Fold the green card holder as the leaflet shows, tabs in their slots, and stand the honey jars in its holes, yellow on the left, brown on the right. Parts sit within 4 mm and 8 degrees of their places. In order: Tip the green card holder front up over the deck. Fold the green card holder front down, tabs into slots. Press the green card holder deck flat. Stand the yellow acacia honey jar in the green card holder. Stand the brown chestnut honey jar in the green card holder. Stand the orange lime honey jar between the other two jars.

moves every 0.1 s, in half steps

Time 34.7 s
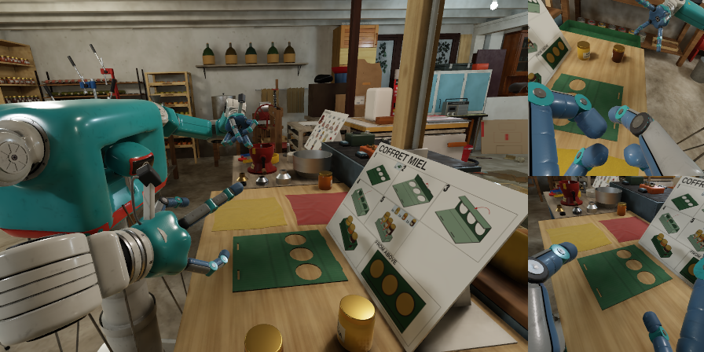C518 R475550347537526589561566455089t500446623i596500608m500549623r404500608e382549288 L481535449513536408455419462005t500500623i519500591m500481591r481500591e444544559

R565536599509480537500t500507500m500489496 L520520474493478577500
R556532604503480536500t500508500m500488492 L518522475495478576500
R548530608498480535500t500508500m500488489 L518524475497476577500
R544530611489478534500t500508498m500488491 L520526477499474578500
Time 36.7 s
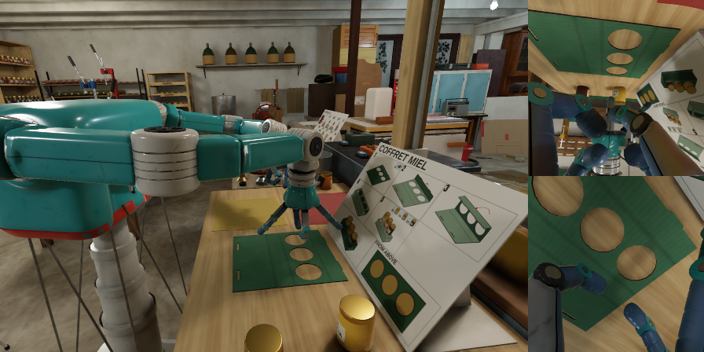C518 R519582393499600500509500400027t500479611i595500610m500520611r405500610e462522349 L514568440511566426551560561005t500500623i519500591m500481591r481500591e464535539

R506536501 L550520527505438550500
R501514502r498500498 L553526527504440543500
L549542520502454532500
L541558506500476516500
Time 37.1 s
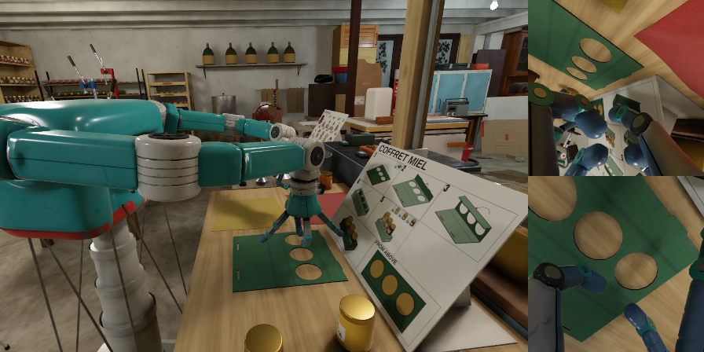C518 R520585393500600500509500400028t500479611i595500610m500521611r406500610e462525350 L525577445519572433507567574005t500500623i519500591m500481591r481500591e466534535

L529564497
L519550495500498500500
L512532496
L504512499
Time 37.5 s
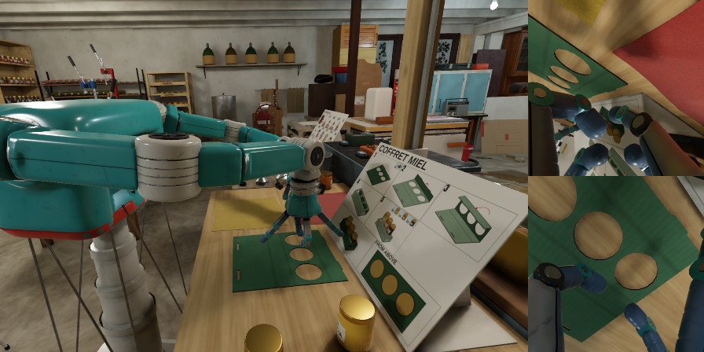C518 R520585393500600500509500400028t500479611i595500610m500521611r406500610e462525350 L530587444519572433505567574005t500500623i519500591m500481591r481500591e467540530

hold
L498496501
hold
hold
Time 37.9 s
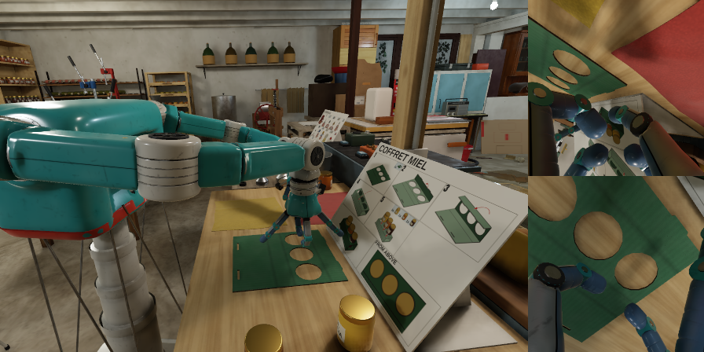C518 R520585393500600500509500400028t500479611i595500610m500521611r406500610e462525350 L530587444519572433505567574005t500500623i519500591m500481591r481500591e467540530

hold
R497494500 L497494500
hold
L497494500
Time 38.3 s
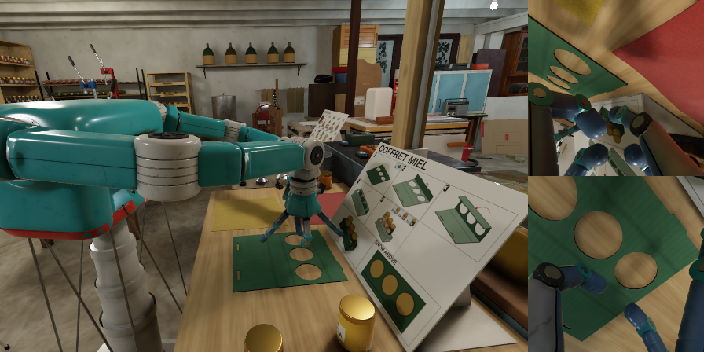C518 R520585393500600500509500400028t500479611i595500610m500521611r406500610e462525350 L529587444519572433505567574005t500500623i519500591m500481591r481500591e467540530

hold
hold
R503516503 L507512492
R505534506 L513526484
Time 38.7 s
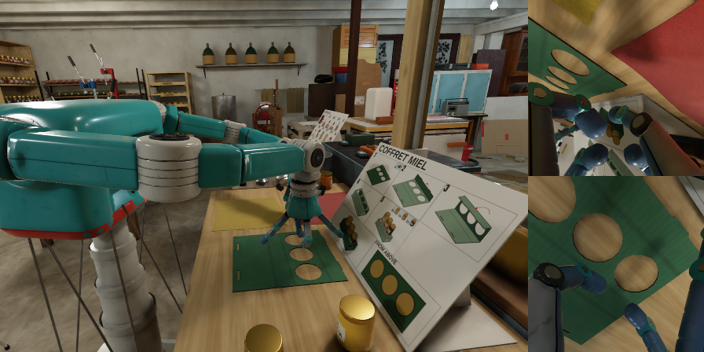C518 R520588394500600500509500400028t500479611i595500610m500521611r406500610e462526351 L530588443519572433505567574005t500500623i519500591m500481591r481500591e467541529

R507544505 L515534480
R507540505 L513534482
R503534503 L512532483
R501528502 L510528484
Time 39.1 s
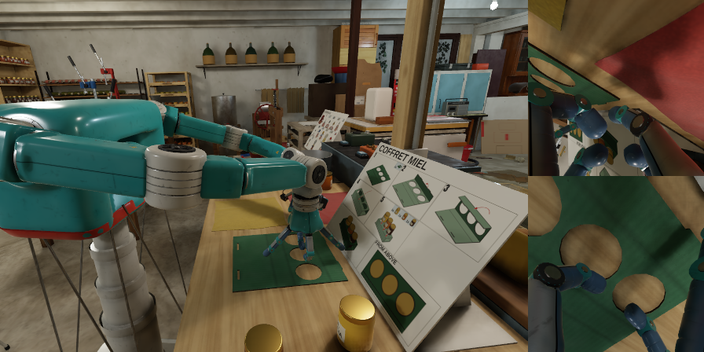C518 R521597394499600500509500400028t500479611i595500610m500521611r406500610e462531355 L534596439519572433505567574005t500500623i519500591m500481591r481500591e468545521

R500526500 L506522485
R497524500 L501516489
R497522500 L498508494
R498518501
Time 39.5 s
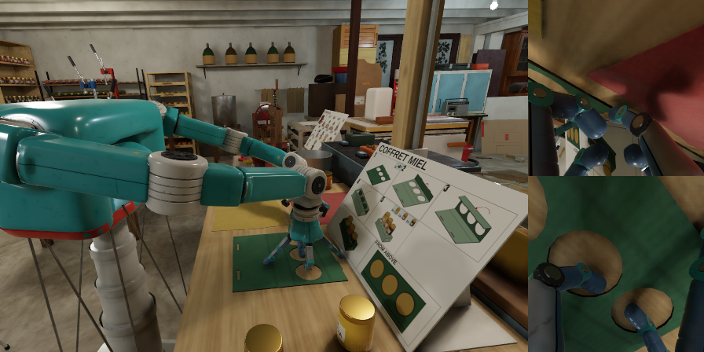C518 R522602394500600500509500400028t500479611i595500610m500521611r406500610e461534357 L534600437519572433505567574005t500500623i519500591m500481591r481500591e468547517

R498508501
hold
hold
Rt500504500m500495500 L500496500
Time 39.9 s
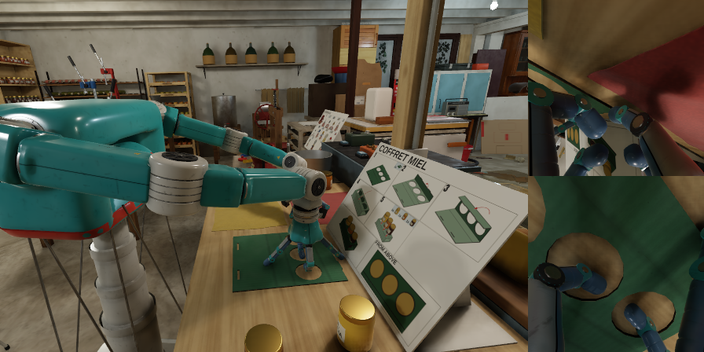C518 R522603395499600500509500400027t500480611i595500610m500521611r405500610e461535357 L534600437519572433505567574005t500500623i519500591m500481591r481500591e468547517

R499502498
Rt500504500 L499496498500502500500
R497500500t500503501i501500499m500496501
Rt500503501m500496501r499500499
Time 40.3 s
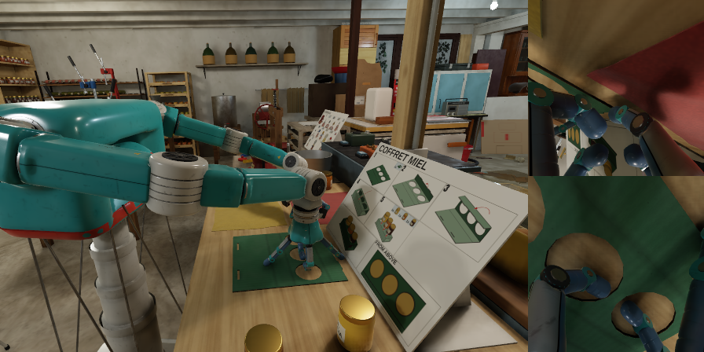C518 R522603395499600500509500400017t500485611i595500610m500515611r405500610e461535357 L535599437519572433505567574005t500500623i519500591m500481591r481500591e468547517

Rt500503501m500496501
Rt500504500m500495500
R499502498t500504500m500495500
Rt500504500m500495500
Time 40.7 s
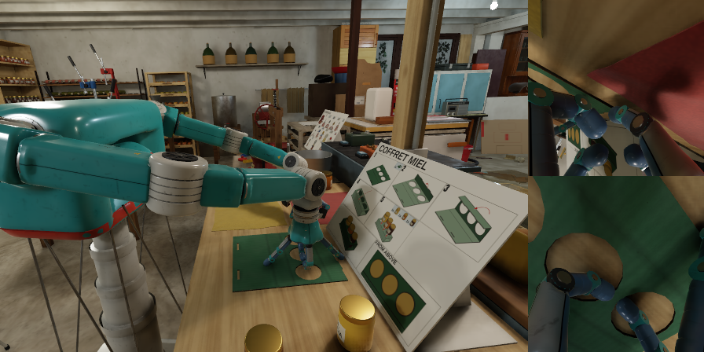C518 R522603395500600500509500400008t500489610i595500610m500510611r405500610e461535357 L534599437519572433505567574005t500500623i519500591m500481591r481500591e468547517

Rt500504501m500498501
Rt500501499m500497498
Rt500502498i499500500m500495496r501500500
R499502498i499500501r502500501
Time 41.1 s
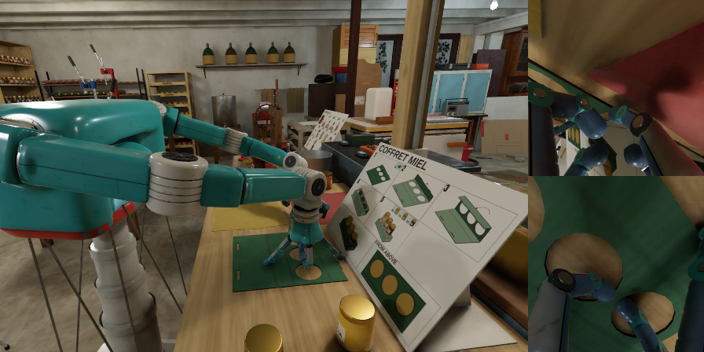C518 R522603394500600500509500400006t500490610i594500611m500510611r405500610e461535357 L535599437519572433505567574005t500500623i519500591m500481591r481500591e468547517

R497500500i498500501r502500502
Ri499500501r502500502
hold
Ri496500503
